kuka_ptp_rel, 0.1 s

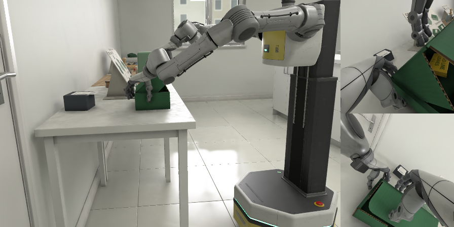R joints 83 31 -80 100 41 -84 95, 712 28 968, 13 -1 -99, 99 -8 13, 67, tips 12 9 134, 25 92 136, 7 92 135, -12 92 131. L joints 83 40 -113 58 -1 20 123, 813 87 863, -3 -34 -94, -83 53 -17, 72, tips 11 -7 134, 25 -95 135, 7 -95 135, -12 -96 132. Torso joints 672. Base. Camera 890 1375 1096, -16 -96 -24, -99 17 -3

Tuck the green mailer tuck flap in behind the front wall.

R: PTP_REL {A1 -1.08, A2 -0.02, A3 -1.17, A4 0.49, A5 -4.22, A6 0.39, A7 1.80}
R: GRIP(65.9)
L: PTP_REL {A1 0.03, A2 0.03, A3 0.00, A4 0.08, A5 -0.02, A6 -0.05, A7 0.02}
L: GRIP(72.7)
